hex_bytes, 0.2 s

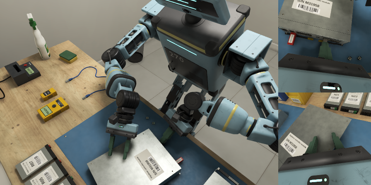R -82 711 361, -18 65 -74, -97 0 24, 46. L 100 742 440, -54 76 -36, -55 1 84, 0. Camera 765, 0 72 69, 100 0 0

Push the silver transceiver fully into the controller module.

80080080080080080094082C7F9821800800800FFF
